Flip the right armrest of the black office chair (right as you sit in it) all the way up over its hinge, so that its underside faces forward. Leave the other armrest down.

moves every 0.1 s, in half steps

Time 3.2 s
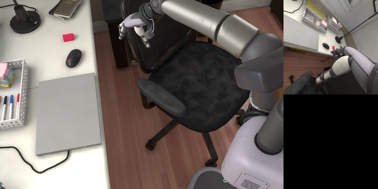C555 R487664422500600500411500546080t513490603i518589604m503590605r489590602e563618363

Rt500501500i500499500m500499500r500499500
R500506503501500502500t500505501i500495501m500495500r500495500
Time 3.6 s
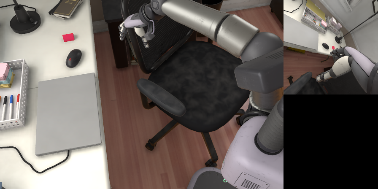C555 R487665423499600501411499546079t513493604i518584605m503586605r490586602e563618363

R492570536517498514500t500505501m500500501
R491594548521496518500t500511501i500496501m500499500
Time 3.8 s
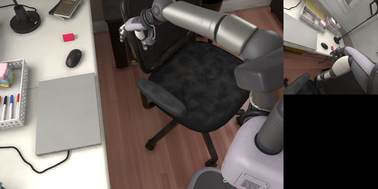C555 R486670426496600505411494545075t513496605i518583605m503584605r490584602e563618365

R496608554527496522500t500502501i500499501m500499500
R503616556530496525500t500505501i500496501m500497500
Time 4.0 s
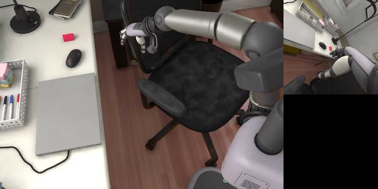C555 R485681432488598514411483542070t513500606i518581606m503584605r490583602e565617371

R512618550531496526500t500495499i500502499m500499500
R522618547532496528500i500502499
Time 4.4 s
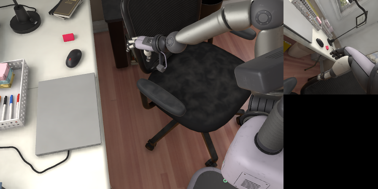C555 R489701441473591531414463535073t513496605i518582605m503583606r490583602e576622401

R552606523532496536500
R566600512530494537500
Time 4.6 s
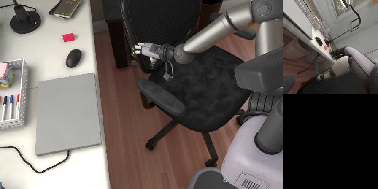C555 R492708443466587537417454531074t512496605i518582605m503583606r490583602e582631416

R579596503529494539500
R590590490527492537500
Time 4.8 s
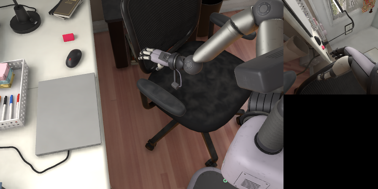C555 R500718444454577544423440524074t512496605i518582605m503583606r490583602e589642426

R598582478524492537500
R604574465522492537500
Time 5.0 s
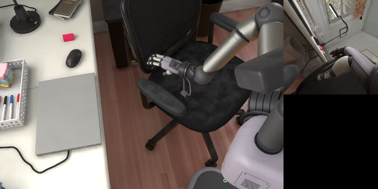C555 R508725442445568549430431518074t512496605i518582605m503583606r490583602e595653432

R608566456516490537500
R608562448513490536500
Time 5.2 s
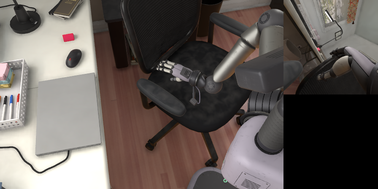C555 R517731439437560550437423513074t512496605i518582605m503583606r490583602e600662435

R607556441511488533500
R605556435508488533500
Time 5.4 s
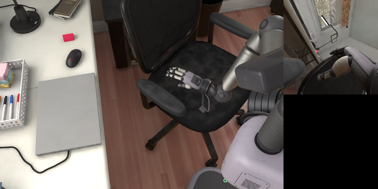C555 R526735434430552550445417508074t512496605i518582605m503583606r490583602e603669436

R601556430505486533500
R590562427501484534500
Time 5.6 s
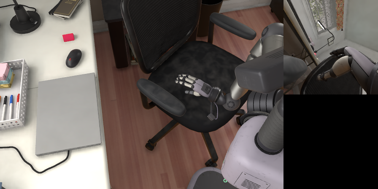C555 R534740428424544547453412506074t512496605i518582605m503583606r490583602e608677436

R578568422495482534500
R556574424491480532500e607634431
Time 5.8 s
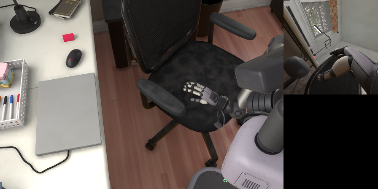C555 R540746421417537543462408505074t512496605i518582605m503583606r490583602e616688433

R532578430488480529500e586630422
R508570445487482522500
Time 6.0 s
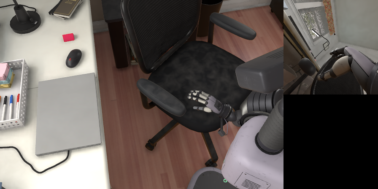C555 R543750417413532538468405506074t512496605i518582605m503583606r490583602e625699427

R494554460489486515500
R490534477
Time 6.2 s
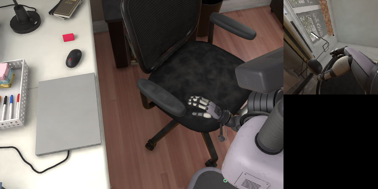C555 R542755413410528533473404508074t513496605i518582605m503583606r490583602e628708422

R494516490495496504500
hold
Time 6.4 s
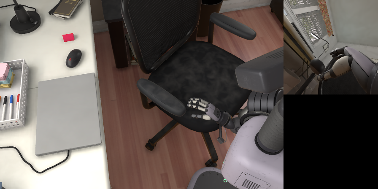C555 R542758412409527531474404509074t512496605i518582605m503583606r490583602e628710420

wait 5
R499498498
hold
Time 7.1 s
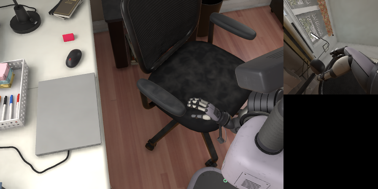C555 R542757412409527531474404509074t512496605i518582605m503583606r490583602e628710420

hold
R497500500t500501500
R489506502t500503501i500499501r500498500
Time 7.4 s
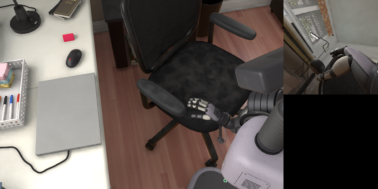C555 R542757412409527531474404509074t513496605i518583605m503583606r490583602e628710420

R481512506t500510501i500495501m500497500r500494500
R467518511t500504500i500496500m500496500r500495500
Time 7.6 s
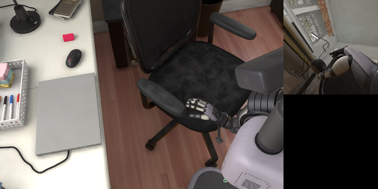C555 R540759412409527531474404509066t513502605i518580606m503581606r490579602e628712419

R455520515i500498499m500496500r500495500
R446518518t500500499i500499499m500495500r500495500
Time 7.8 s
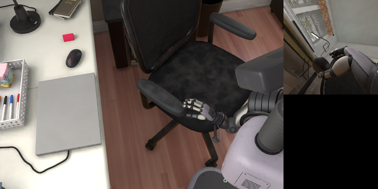C555 R536760414409527531475404509064t513502605i518578606m503579606r490577602e627715418

R445514519t500502500i500497500m500495500r500495500
R449508518t500503500i500496500m500495500r500495500
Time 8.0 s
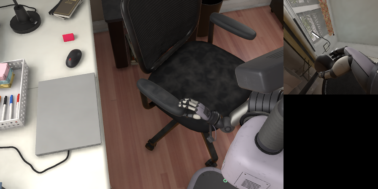C555 R531762415409527531475404509060t513503605i518577606m503575606r490573602e626718417

R457504514t500504500i500496500m500495500r500495500
R468502509i500496500m500495500r500495500
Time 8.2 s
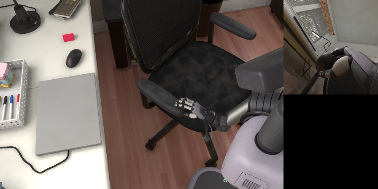C555 R529762416409527531474404509057t513504605i518575606m503573606r490571602e625720416

R478500506t500503500i500496500m500495500r500495500e498512491
Rt500503500i500496500m500495500r500495500e502508493
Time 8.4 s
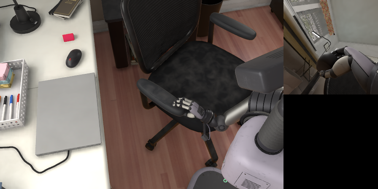C555 R526762417409527531474404509051t513507605i518572606m504570606r490568602e624721416

Rt500503500i500496500m500495500r500498500
R497500500t500504500i500495500m500495500r500501500
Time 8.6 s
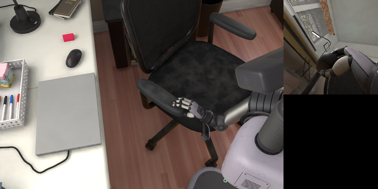C555 R526762417409527531475404509047t513508605i518569606m504568606r490567602e624722415

Ri500495500m500500499
Rt500504500i500495500
Rt500504500i500501500
Rt500504500i500501500
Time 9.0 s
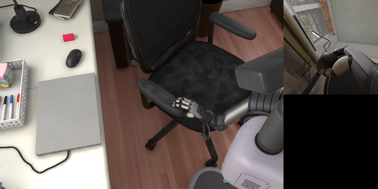C555 R526762417409527531475404509043t513512605i518568606m504568605r490568602e624722415

R498494501499500496500t500504500
R498482501495500491500t500504500m500500501
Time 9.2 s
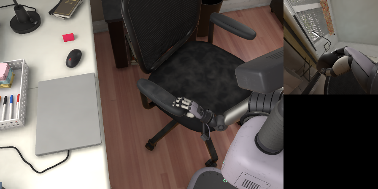C555 R526762417409528531474404509041t513515605i518569606m504569605r490568602e624722415

R495458504487500485500t500504500
R492434507480500477500t500509498i500495499m500498500r500499500
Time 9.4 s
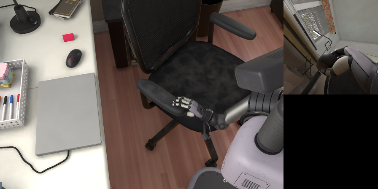C555 R526760418410532530470405512042t513514605i518568606m504569606r490568602e625719417

R486414512474500470500t501522494i500488498m500494498r500497500
R481404514470500465500t502533489i500482497m500491498r500495499
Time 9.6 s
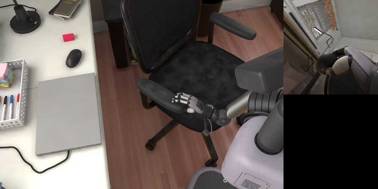C555 R525756418412538529465408517038t514516604i518566605m504567605r490568602e625710422

R473404515467498462500i499483496m500492498r500495499
R469410516467498462500t501530489i499482496m500491498r500495499e368274580
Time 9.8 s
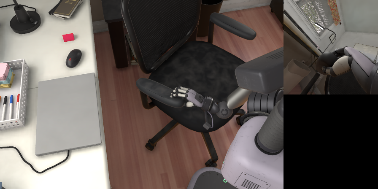C555 R524748420416549525457413525033t515520604i518565605m504565605r490565602e620695431

R465416520469498461500i499482496e363270540
R461418526469500461500e386276494
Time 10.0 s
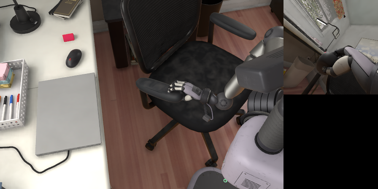C555 R522742421422559519448421533032t513520604i517564605m503565604r489565602e608676436

R458420531469500458500e400284452
R457426533467500460500e412300420
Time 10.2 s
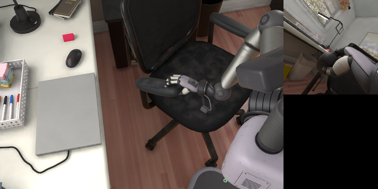C555 R519734424430571511438433540032t513520604i517565605m503565604r489565602e599659434

R454432535466500458500e422322401
R452438536466502458500e434354393
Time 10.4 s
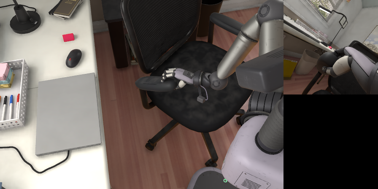C555 R516730426436577506433441545032t513520604i517565605m503565604r489565602e593644427

R451444538466502458500e457392405
R448448538465500457500e486434432
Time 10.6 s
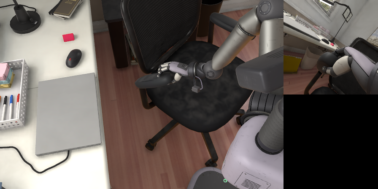C555 R513725429444583499428452550033t513520603i517565605m503566604r489566602e588634419

R446454539465500457500e511472470
R445458540463500455500
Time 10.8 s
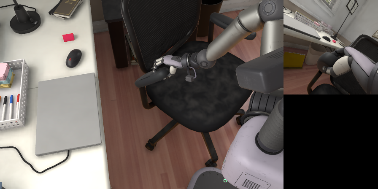C555 R509721432453588491424464554033t513521603i517566605m503567604r489566602e588630415

R443462542465500454500
R442466543462498453500
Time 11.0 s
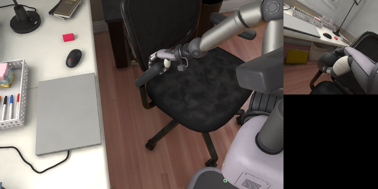C555 R504717437465592482420481557033t512521603i517567605m503567604r489567601e590631417

R439472545462498453500t504528490i500479495m501488498r501495500
R439476545461498452500
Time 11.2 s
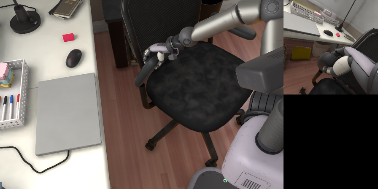C555 R499714441474593474419494558033t512521603i517567605m503568604r489567602e589636421

R434480547461498452500
R434486547459498453500
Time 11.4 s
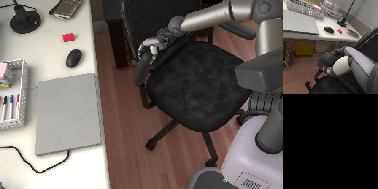C555 R494713445485593465419509559034t512521603i517567605m504568604r490568602e584640425

R439490543462498456500
R445496535466496461500t505527490m500487498r500494500
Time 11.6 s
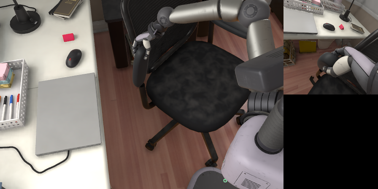C555 R490712449492591459421519558034t512521603i517567605m504568604r490568602e576645427

R457498524471496467500
R468500512476496476500
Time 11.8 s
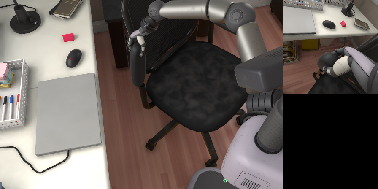C555 R485711453500587451423531556034t512522603i517567605m504569604r490568602e568649427

R482500500
R490498495488498486500
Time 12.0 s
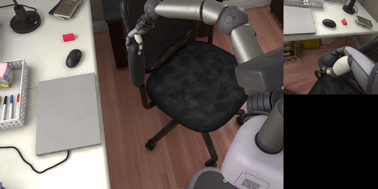C555 R484711454502586448424535554034t512521603i517567605m503569604r490569602e564651427

hold
hold
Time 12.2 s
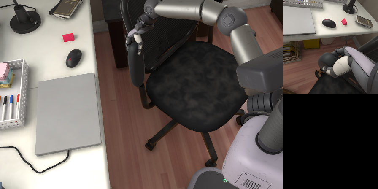C555 R484711454502586448424535555035t512521603i517567605m503569605r490569602e563652427

hold
Rt506527491i500478496
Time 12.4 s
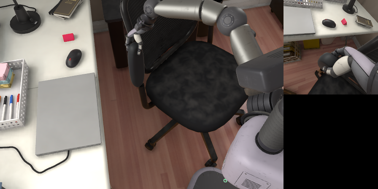C555 R483711454502586448424535555035t512521603i517567605m503569605r490569602e563652427

hold
R496500493491496489500t503514497i500489499m500493499r500497500
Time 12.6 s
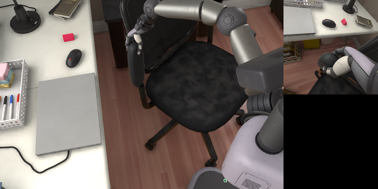C555 R483711454502586448424535555035t513521603i517567605m503569605r490569602e563652427

R498498494493498492500t499500500i499500500m500499500r500499500
R497498497496498495500t500499500i500501500m500501500r500501500
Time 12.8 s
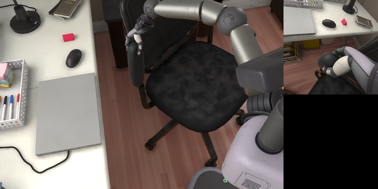C555 R483711454502586448424535555037t512519603i517568605m503569604r489569602e563652427

R499498498499500498500t500498500i500502500m500503500r500503500
R500492500500500500500t501499500i500503500m500504500r500504500
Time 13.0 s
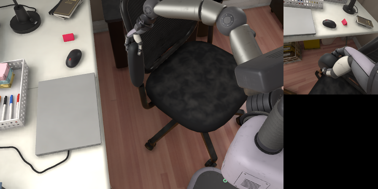C555 R483711454502585448424535554041t511516603i517569605m503571605r489570602e563651427

R504484502t501490501i500508500m500508500r500508500
R507464505t501478501i500515501m500515501r500512500
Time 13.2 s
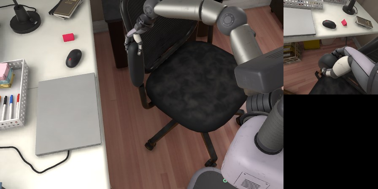C555 R483710454502586448424535555047t512514604i517573605m503574605r489574602e564651427

R512440508t502473498i501514500m500515500r500516500
R519414507t501482498
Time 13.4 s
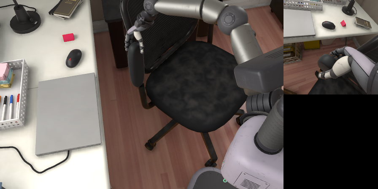C555 R484706455502585448424535555075t512497604i517585606m503585605r489584602e564650427

R527394503502500499500t500492499i500504499m500505500
R534390497
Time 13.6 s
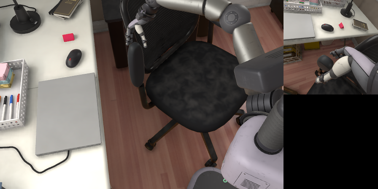C555 R485701455502585448424535555080t513490603i518584606m503588605r489589602e566647426

R539398490
R539418487
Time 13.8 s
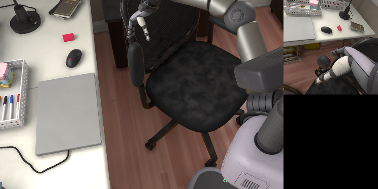C555 R489689455502586449424535555080t512489603i517588605m503590605r489590602e569644424

R531444486
R521466490
